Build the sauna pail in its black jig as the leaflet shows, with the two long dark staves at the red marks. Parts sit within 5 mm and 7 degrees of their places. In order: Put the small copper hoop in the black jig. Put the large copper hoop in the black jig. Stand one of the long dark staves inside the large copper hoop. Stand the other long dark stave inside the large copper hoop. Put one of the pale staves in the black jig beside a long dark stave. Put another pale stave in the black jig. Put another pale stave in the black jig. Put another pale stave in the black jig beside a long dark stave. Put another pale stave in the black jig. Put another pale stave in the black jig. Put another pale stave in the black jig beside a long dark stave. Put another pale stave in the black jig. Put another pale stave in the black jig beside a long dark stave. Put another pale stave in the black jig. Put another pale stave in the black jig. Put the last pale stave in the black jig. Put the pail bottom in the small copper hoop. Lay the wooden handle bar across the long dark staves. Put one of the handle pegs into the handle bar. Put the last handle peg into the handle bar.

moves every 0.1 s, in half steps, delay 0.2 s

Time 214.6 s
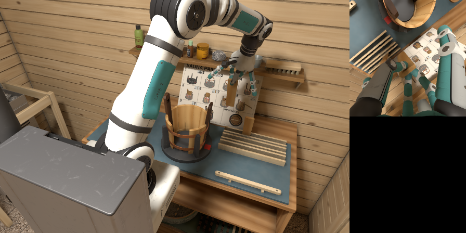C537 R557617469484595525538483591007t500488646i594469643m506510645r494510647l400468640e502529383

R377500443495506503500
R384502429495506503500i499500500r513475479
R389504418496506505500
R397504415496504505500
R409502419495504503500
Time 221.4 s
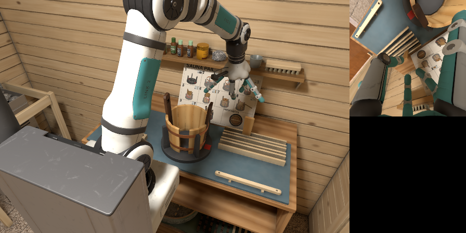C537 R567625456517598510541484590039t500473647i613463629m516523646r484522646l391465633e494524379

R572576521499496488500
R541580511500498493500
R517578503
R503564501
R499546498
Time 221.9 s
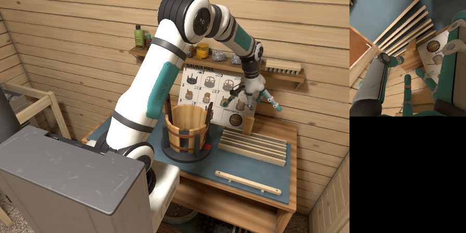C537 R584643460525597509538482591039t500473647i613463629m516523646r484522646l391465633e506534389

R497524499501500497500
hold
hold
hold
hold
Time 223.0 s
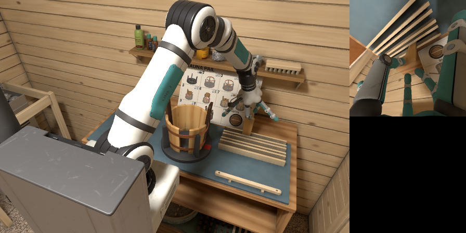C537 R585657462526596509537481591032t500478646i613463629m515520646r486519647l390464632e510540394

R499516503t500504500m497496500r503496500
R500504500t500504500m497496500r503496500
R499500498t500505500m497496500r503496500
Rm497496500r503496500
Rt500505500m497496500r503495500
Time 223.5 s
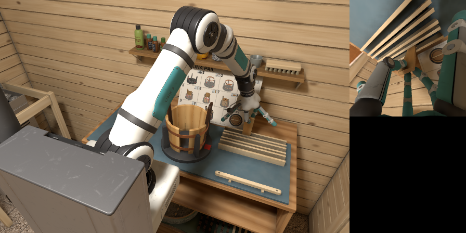C537 R585664463526596509537481591018t500484646i613463629m511515647r490513647l390464631e512543397

Rt500499500m497496500r500499500
Rt500506496m497496497r504495496
Rt500518488i497501503m491488490r510486489l500501500
Rt500528479i494502505m487481483r515479482l503501503
R498498497t500529477i493503506m486479482r515477481l506502505
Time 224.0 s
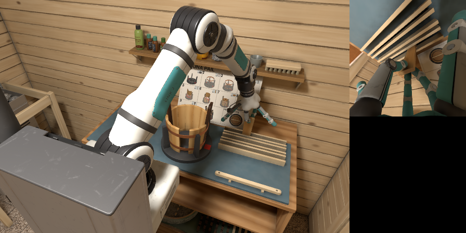C537 R585664463526596509537481591010t500487646i613463629m508511647r493511647l390464631e512543397

Rt500528478i494502505m487480483r514477481l506502505
Ri494502505r513477482l506502504
R499498498499500498500t500527479i494502505l505502504
Ri494502504l504501503
Rt500515491i499500501m493489493r507488492l501500500
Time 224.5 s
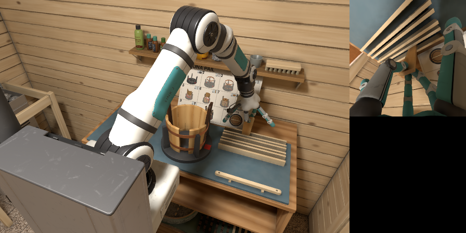C537 R585664463526596509537481591007t500489645i605466636m506510645r494510646l397467638e512543397

Rt500501500i504499497m500499500r501500500l498499499
Rt500499500m500501500r500501500
Rm500500499
Rt500500499m500500499r500500499
R499496498t500500499m501500499r499500499
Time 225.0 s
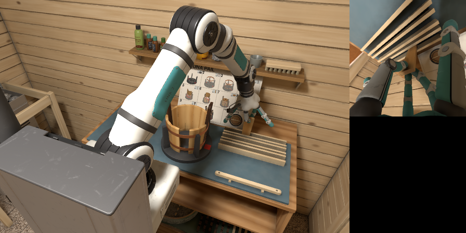C537 R585664463527596509537481591011t500487646i603467637m507512646r493512647l400468640e512543397

R499488498t500496499m503503500r497503500l497499498
R495478496t500490499i504498496m505507500r494507500l493498494
R493466493t500486500i506498495m508510501r491510500l493498494
R493454490t500490501i506498494m506508501l492497493
R495454489t500496501i505498496r496505501l493498494
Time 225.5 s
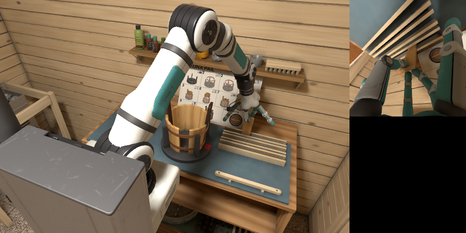C537 R584660462527596509537481591028t500477645i607465634m512518645r488518646l395466636e510541395

R500460490
R502474492i504499496l497499497
hold
hold
hold
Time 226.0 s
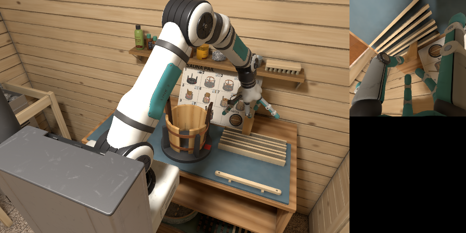C537 R583652460527596509537481591039t500473646i610464631m516522646r484523647l388464630e508537392

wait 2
R501512502t500503500i502499498m499497500r502497499
R502526503t500504500m498496500r503495499
R504536507501498502500t500504500r503496500
R503538508t500504500m497496500r502496500
R502536506t500504500m497496500r502497500
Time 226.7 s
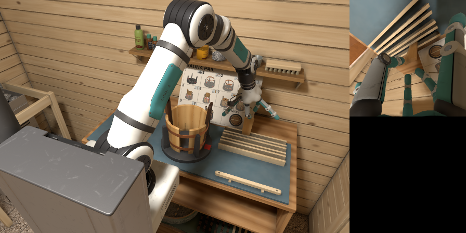C537 R584656461527596509537482591033t500476646i611464631m515520646r486520646l387463629e510540394

R502530506t500504500r503496500
R501518502t500504500m497496500r503496500
R500504500500498500500t500504500m497496500r503496500
R499498498t500504500m497496500r503496500
R499498498500500500500t500504500m497496500r503496500
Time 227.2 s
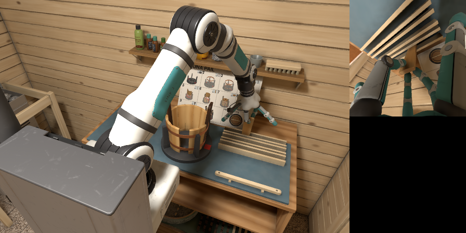C537 R585664463526596509536481591021t500482646i611464631m511515647r489515647l387463629e512543397

Rt500504500m497496500r503496500
Rt500504500m497496500r503496500
Rt500501499m499498499r501498499
R501494497t500510494i501500499m494492494r506492494l502501502
R501480497t500521485i498501502m488484486r511484486l505502504
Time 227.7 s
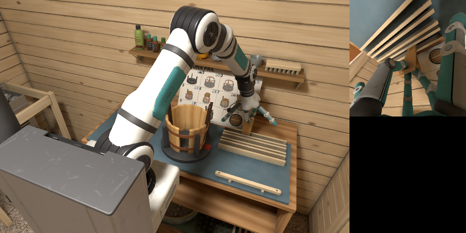C537 R585664463526596509536482592011t500486647i611464631m508511648r492511648l387463629e512543397

R498460497t500529477i495502504m484478480r515478480l506502505
R498438497t500528478i493502505m486479481l506502505
R499418496t500527479i493502505m486479482r514479482l506502505
R501396497i494502504l506502505
R501380497i494502504l506502504
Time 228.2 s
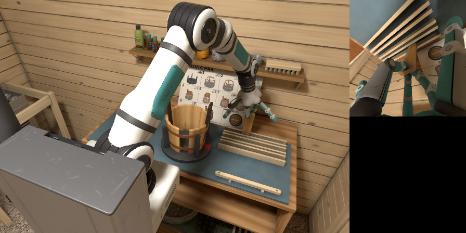C537 R584656463526596509536482592007t500488645i606466636m506509645r494509645l393465634e510540394

R499374498i494502504l506502504
R489382488i493502504m487479483l507502504
R469402465498498501500i493502504r513479483l507502504
R447428439497494502500l507502504
R429464420497494502500i495502502m487479482l506502503
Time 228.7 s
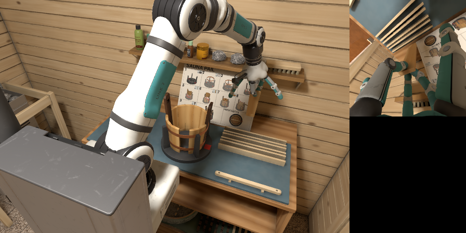C537 R583623461526596509536481592007t500488645i595469642m506509645r494509645l403469641e499528383

R419488410496494501500
R416498405496492501500
R412500410497492502500
R405500420495492503500
R395500434495492503500
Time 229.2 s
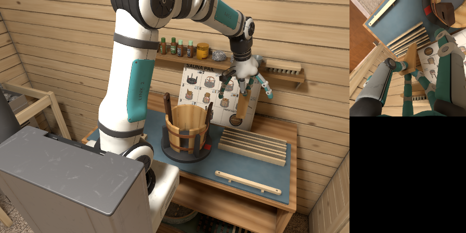C537 R562616439525596508529484594007t500488645i589471645m506509645r494509645l410471644e480517362

R387502454495490503500
R379504475494490502500m488478482r512478482l501500501
R377504496494492502500
R383504509497492502500
R395504513497494502500
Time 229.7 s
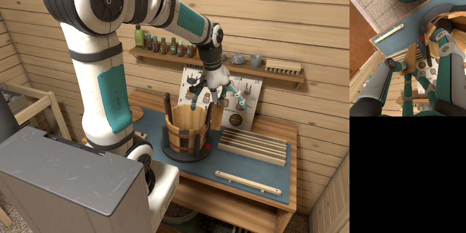C537 R532616426524597506522488597007t500488645i589471645m506509645r494509645l410471645e464516344

R414504512498494504500
R439504510
R464502507499498503500
R485500503
hold
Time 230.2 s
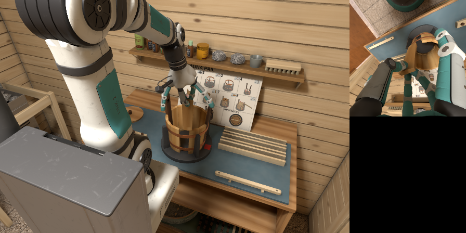C537 R509618429522597506517490598007t500488645i589471645m506509645r494509645l411471645e464516338

hold
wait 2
Rm489477482r511478482
hold
R503500501
hold
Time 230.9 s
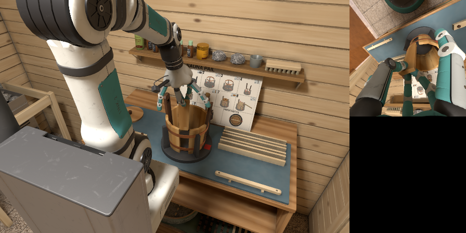C537 R508618430522597506517491598007t500487645i589471645m506509645r494509645l411471645e464516338

hold
R502498499
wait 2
R502510499
R503522501
R503530505
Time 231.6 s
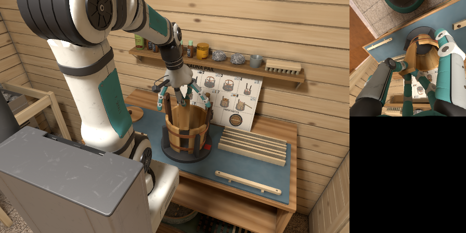C537 R508618430522597506517491598007t500487645i589471645m506509645r494509645l411471645e464516338

R503530508501500502500m490477482
R503522512r510477482
R503514515
R505514514
R504518509
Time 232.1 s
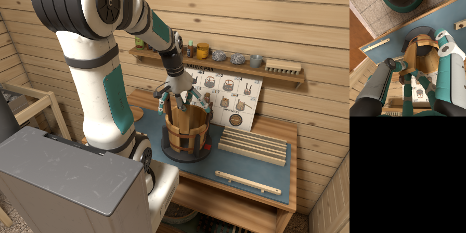C537 R508625433521598506517490598007t500487645i589471645m506509645r494509645l411471645e466516344

R502524503
R500530500502500499500
R501538502
R501544502
R502550499
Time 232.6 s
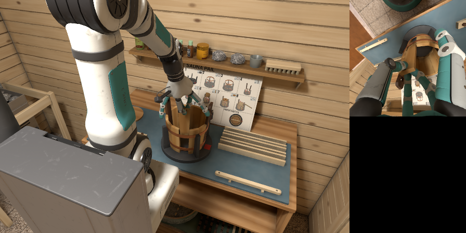C537 R509633435522597506517490598007t500487645i589471645m506509645r494509645l411471645e468515350

R502550499503500501500
R501548502
R500546500r509477483
R502542499
R503534501500500500500
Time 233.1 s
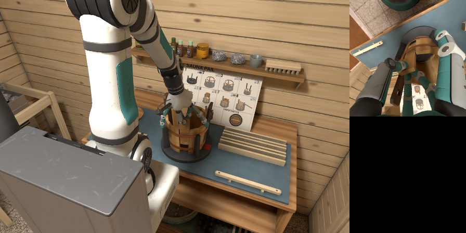C537 R509647435522597507517489598007t500487645i589471645m506509645r494509645l411471645e472516360

R503528501497500499500
R500526500
R500524500498500501500
R502520499
R502518499m491477483
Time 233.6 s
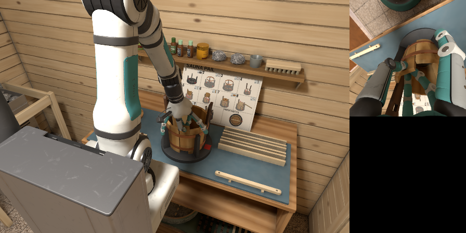C537 R509655436521598505517491598007t500487645i589471645m506509645r494509645l411471645e474518368

R501516497503500501500
R501510497
hold
hold
hold
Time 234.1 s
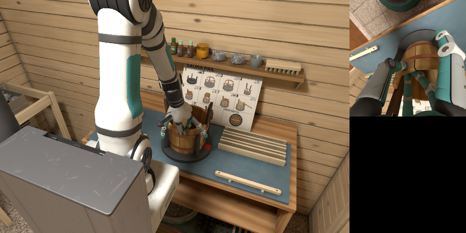C537 R509659436521598506517490598007t500487645i589471645m506509645r494509645l411471645e475518371

R500500500t500523484m492480486r507481487
Rt500511493i499500501m501491496r499492496l501501500
Rt500478507i498500501m520521508r480522508l502501501
Rt500443507i497501501m534545507r466545507l503501501
Rt500428502i497501501m538555503r462554503l503501501
Rt500451497m530547495r470546495
Rt500474494m518527493r482528493
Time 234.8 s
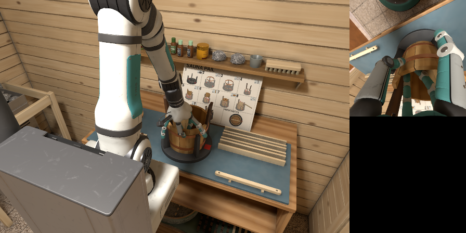C537 R509659436521598506517490598051t500466652i588471646m522525652r478525652l412472646e475518372

Rt500489496m509513495
Rr496506497
Rt500496499r498502499
R502490496t500509499i495501500m499499499r501498499l504501500
R501476494t500513500i492503500m497495499r504495500l507502500
